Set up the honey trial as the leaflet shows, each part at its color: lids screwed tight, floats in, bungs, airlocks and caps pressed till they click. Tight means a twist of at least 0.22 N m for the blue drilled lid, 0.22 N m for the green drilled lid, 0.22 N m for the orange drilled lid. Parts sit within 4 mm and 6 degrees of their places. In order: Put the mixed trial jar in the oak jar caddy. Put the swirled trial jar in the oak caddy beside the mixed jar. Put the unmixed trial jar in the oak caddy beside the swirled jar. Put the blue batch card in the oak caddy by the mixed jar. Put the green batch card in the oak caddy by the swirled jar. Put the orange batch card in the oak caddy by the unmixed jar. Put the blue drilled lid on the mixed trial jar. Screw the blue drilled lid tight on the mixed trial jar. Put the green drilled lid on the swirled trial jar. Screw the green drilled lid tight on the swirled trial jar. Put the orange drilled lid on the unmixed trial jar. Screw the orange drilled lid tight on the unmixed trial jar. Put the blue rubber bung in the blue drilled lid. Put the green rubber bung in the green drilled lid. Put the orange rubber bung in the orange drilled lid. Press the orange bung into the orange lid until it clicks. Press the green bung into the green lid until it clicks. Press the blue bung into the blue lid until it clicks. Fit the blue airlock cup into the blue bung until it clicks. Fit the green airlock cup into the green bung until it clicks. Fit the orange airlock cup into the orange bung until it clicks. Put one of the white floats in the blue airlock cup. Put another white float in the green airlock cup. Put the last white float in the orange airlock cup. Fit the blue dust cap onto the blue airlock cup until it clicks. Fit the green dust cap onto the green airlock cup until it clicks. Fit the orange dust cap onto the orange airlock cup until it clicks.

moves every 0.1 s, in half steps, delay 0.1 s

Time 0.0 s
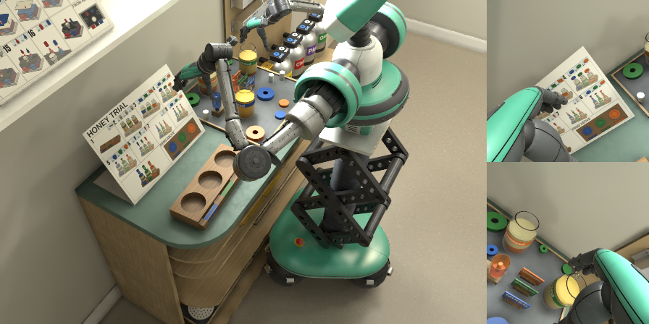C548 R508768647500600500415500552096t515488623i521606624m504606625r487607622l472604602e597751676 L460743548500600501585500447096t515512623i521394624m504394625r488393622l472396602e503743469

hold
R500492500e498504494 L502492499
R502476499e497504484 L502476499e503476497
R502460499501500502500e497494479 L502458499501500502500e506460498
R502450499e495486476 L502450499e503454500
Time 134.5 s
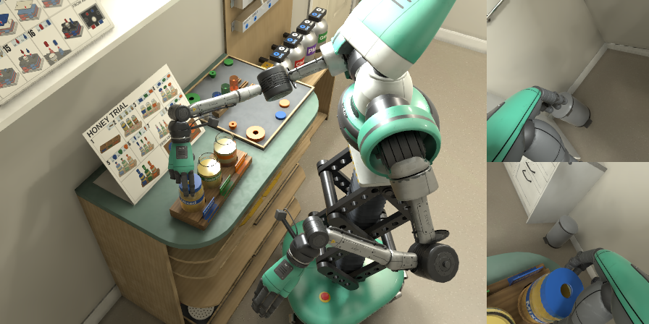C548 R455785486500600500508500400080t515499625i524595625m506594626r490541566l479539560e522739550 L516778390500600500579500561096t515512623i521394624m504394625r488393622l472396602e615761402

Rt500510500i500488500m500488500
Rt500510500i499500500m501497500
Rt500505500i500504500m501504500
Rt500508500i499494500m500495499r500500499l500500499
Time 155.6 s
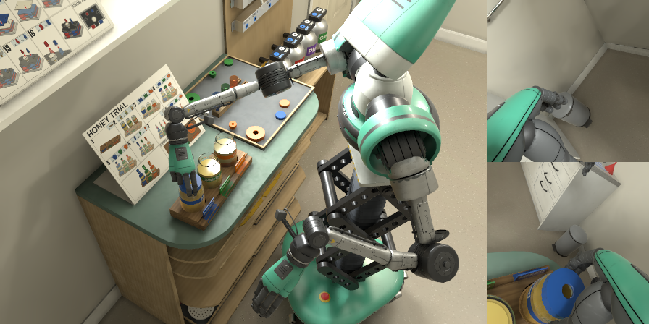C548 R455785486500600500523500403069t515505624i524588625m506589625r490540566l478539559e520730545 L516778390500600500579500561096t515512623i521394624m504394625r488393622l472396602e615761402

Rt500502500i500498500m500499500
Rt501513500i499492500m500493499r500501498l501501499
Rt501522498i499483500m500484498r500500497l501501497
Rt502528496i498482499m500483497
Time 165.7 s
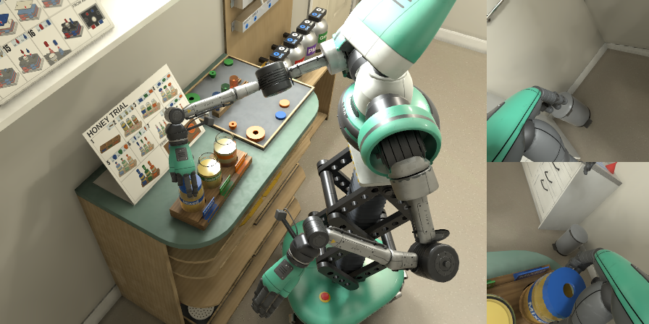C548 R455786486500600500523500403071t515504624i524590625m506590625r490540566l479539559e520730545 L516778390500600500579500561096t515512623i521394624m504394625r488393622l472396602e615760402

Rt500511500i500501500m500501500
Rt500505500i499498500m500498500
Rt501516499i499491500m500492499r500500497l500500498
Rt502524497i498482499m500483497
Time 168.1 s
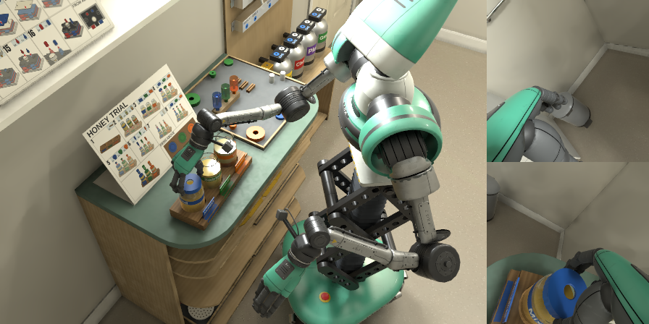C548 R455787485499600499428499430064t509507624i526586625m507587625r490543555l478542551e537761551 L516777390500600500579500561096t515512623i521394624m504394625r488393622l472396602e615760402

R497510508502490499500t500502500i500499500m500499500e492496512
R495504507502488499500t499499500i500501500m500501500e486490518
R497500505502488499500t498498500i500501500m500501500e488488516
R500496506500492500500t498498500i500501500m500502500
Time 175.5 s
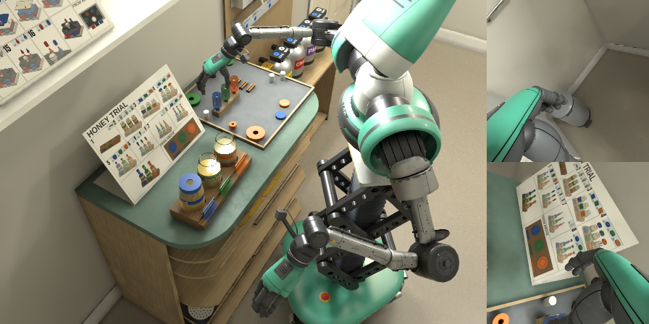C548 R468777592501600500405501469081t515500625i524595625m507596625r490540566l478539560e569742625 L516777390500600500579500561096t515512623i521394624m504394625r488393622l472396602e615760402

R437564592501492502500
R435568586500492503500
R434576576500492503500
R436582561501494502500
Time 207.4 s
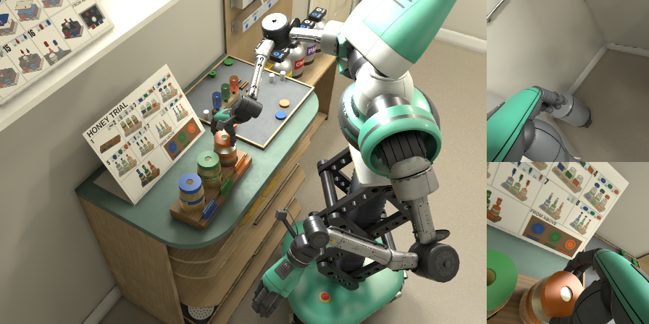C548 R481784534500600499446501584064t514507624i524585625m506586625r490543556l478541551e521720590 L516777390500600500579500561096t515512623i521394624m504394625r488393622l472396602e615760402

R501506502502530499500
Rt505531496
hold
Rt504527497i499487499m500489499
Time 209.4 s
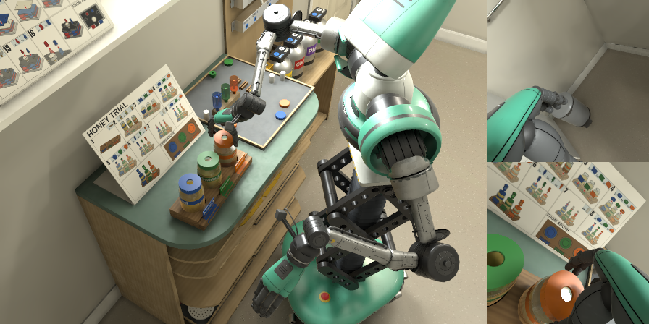C548 R481785534500600501408500539080t515499624i524594625m506594625r490539565l478539559e528712603 L516777390500600500579500561096t515512623i521394624m504394625r488393622l472396602e615760402

R500498500500400500500r500501501
R500498500497400500500e555484563
R500500500497404500500
R503500500499408498500e535478533
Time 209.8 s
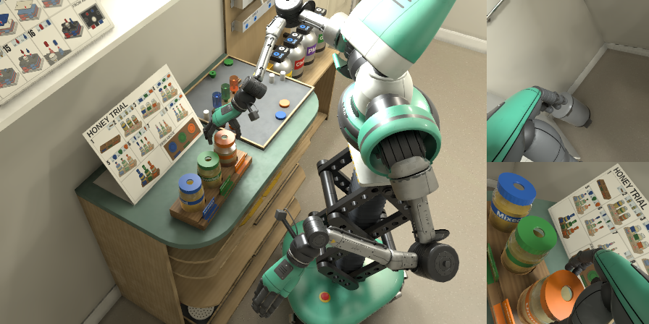C548 R481785534501600501406501466080t515499624i524594625m506594625r490540566l478539560e538709616 L516778390500600500579500561096t515512623i521394624m504394625r488393622l472396602e615761402

R500498500498416501500e519468515
R497496500498428501500
R496498501497436500500
R497500500499438498500e496514498
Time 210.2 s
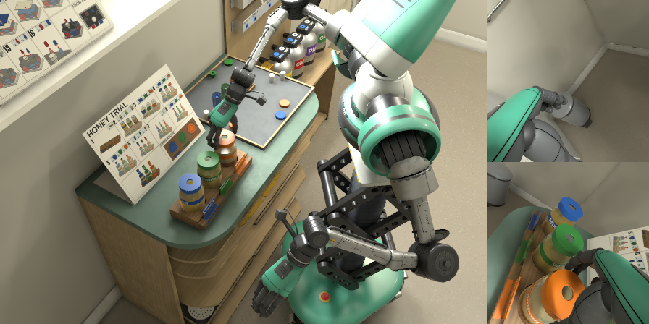C548 R481785534500600501439501421080t515499624i524594625m506594625r490540566l478539560e540704617 L516777390500600500579500561096t515512623i521394624m504394625r488393622l472396602e615760402

R497498500500438500500e497542500 Le503496497
R498498501500434500500e495556497
R500498503497426500500
R503502500499414498500
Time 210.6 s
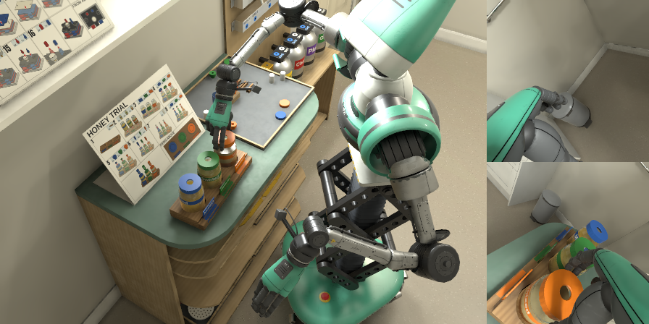C548 R481785534500600500485500401080t515499624i524594625m506594625r490540566l478539560e538714615 L516777390500600500579500561096t515512623i521394624m504394625r488393622l472396602e615760402

R500498497500404500500
R499500498500400500500
R499500498500420500500e456508440
R500500500500458500500
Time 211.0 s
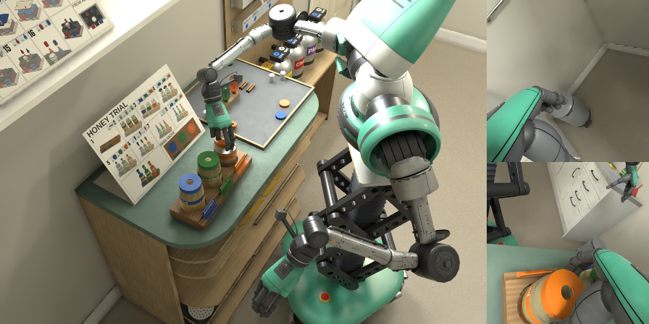C548 R481785534500600499550499413080t515499624i524594625m506594625r490540566l478539560e529718604 L515778390500600500579500561096t515512623i521394624m504394625r488393622l472396602e615760402

hold
hold
hold
hold
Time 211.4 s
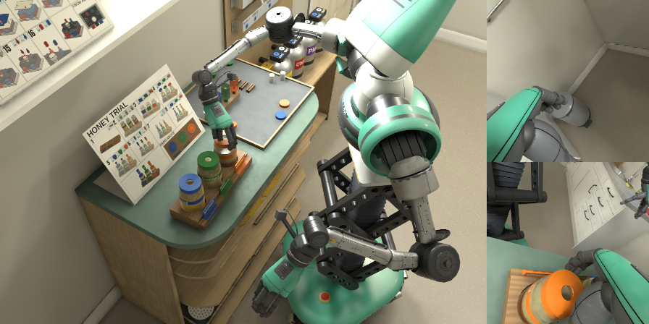C548 R481785534500600499554499416080t515499624i524594625m506594625r490540566l478539560e528718603 L516777390500600500579500561096t515512623i521394624m504394625r488393622l472396602e615760402

Rt500502500i500496500m500498500
Rt500508500i500490500m500492500
Rt500512500i500486500m500488500
Rt500512500i500487500m500488500
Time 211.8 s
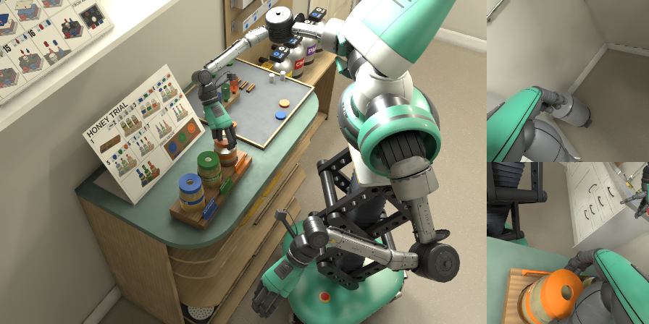C548 R481785534500600499554499416067t515505624i524587625m506588625r490540566l478539560e528718602 L516778390500600500579500561096t515512623i521394624m504394625r488393622l472396602e615760402

Rt500503500i500497500m500499500
Rt501515500i499493500m500496499r500501498l501500498
Rt502526498i499488500m500491499r500500497
Rt502531496i498484499m500487498r500500497l501500497
R500500500500504500500t502529496r500500497
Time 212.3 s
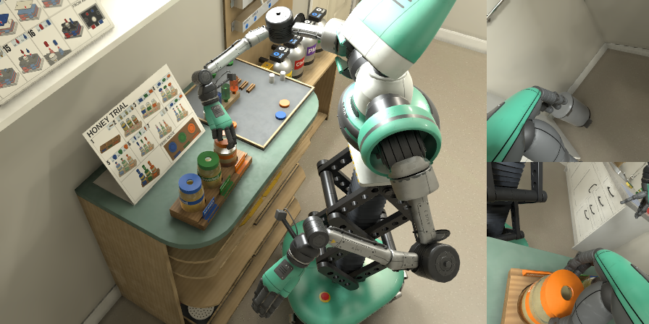C548 R481785534500600499554499416065t515507625i524587625m506587625r490540564l479539558e528718603 L516778390500600500579500561096t515512623i521394624m504394625r488393622l472396602e615760402

R500500500501538502500t502530496i498481499m500485498r500500497l501500497
R500500500501576502500r500500497
R501500502500596500500r500500497l500500498e548480561
R498500501500600500500r500500497l500500498
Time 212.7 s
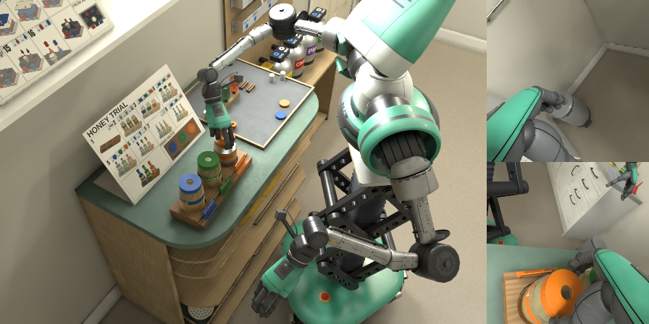C548 R481785534500600501520501402064t515507625i524586625m506586625r491540560l480539555e535716612 L516778390500600500579500561096t515512623i521394624m504394625r488393622l472396602e615760402

R498500501498590501500
R498500501498576501500i498482498r500501498l500501498
R500502500500570500500
R500502500500568500500
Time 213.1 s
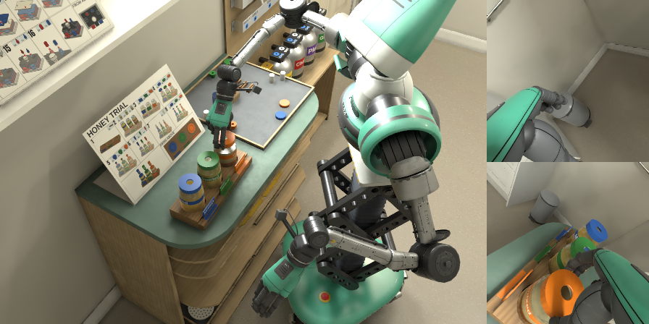C548 R481785534500600500457500410064t515507625i524586625m506586625r491540558l479540552e541711618 L516777390500600500579500561096t515512623i521394624m504394625r488393622l472396602e615760402

R500500500500568500500t503530496r499501499l500501499
R500500500500568500500
R500502500500578500500
R500502500500586500500r500502499l500501499
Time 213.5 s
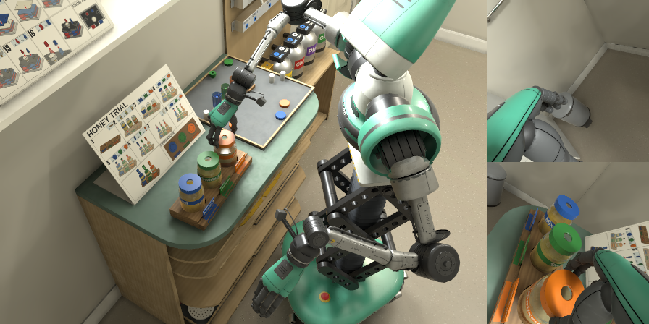C548 R481785534500600500418500442064t515507625i524586625m506586625r490541557l478541551e541712618 L516778390500600500579500561096t515512623i521394624m504394625r488393622l472396602e615760402

R497504500500574500500
R497508500500554500500
R500510500501544502500e475508474
R500514500502540499500
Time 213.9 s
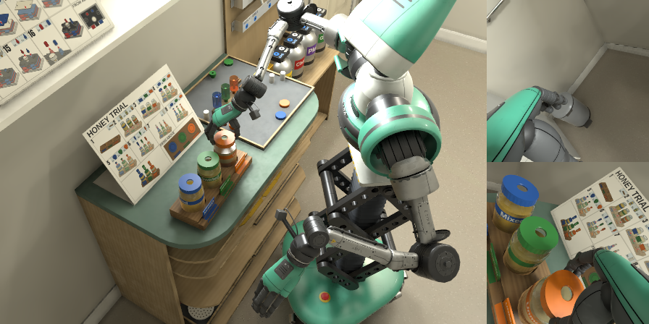C548 R481785534500600499401500488064t514506624i524585625m506585625r490543556l478542551e537715614 L516777390500600500579500561096t515512623i521394624m504394625r488393622l472396602e615760402

R498518501502540499500
R500522500502540499500
R500522500502544499500
R500522503500548497500
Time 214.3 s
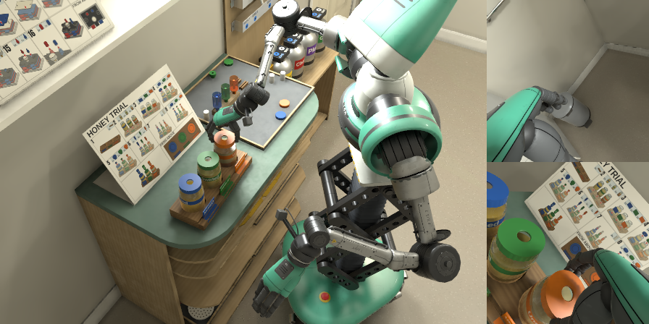C548 R481786534499600499402499518064t512506624i524585625m506585625r490543556l478542550e532717608 L516777390500600500579500561096t515512623i521394624m504394625r488393622l472396602e615760402

R500522503502552496500e472514458
R501522502502552496500t505532496i499485499e472514456
R501520502502552496500e475518456
R503520503500552497500e479520460
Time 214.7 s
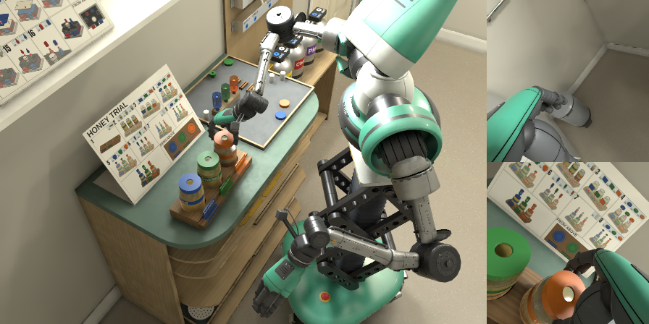C548 R480786534499600499415499552063t508506624i525584625m507585625r490543556l478542550e526719600 L516777390500600500579500561096t515512623i521394624m504394625r488393622l472396602e615760402

R503520503500552497500
R503520503502554496500
R503520503502554496500
R503520503502552496500e484516458
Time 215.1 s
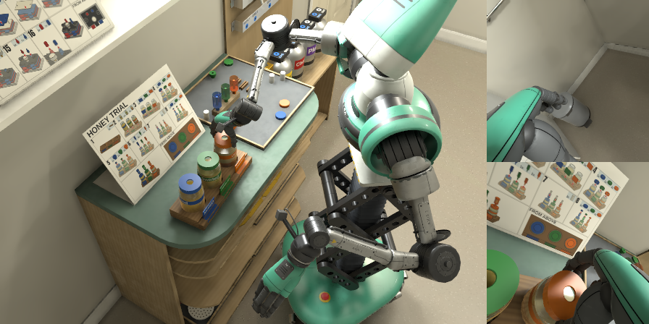C548 R480786534498600499440499580063t506507623i526584625m507586625r490543556l478542550e523723592 L516777390500600500579500561096t515512623i521394624m504394625r488393622l472396602e615760402

R503520503502536496500e489504472
hold
hold
R504512502500496497500t509526498i497488499m499488498
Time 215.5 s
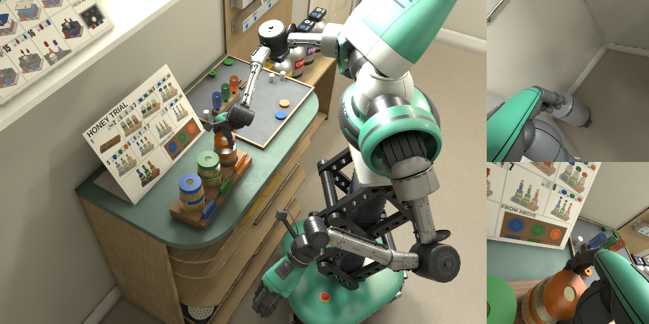C548 R480786534498600500457499590063t505507623i526584625m507586625r490543556l478542550e521722589 L516777390500600500579500561096t515512623i521394624m504394625r488393622l472396602e615760402

R504506502500490497500t504511500i499495500m500495499
R501502502500486497500t499500500i501500500m500501500
R503498500500486497500t498499500i500501500
R503498500500492497500t498499500i500501500m500502500
